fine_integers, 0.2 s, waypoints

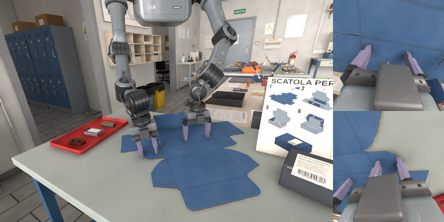R 503 -176 17, 0 11 -99, 1 -99 -11, 45. L 434 49 15, 0 0 -100, 1 -100 0, 94. Base. Camera 1039 -203 377, -92 18 -35, 20 98 -4
50330,-17648,1685,-30285,-188,8,4489,43401,4939,1482,-31413,-149,12,9399,0,0,0

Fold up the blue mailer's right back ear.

50127,-17364,2566,-29325,-182,15,4410,43196,5024,690,-31415,-183,-9,9400,-6,2,0
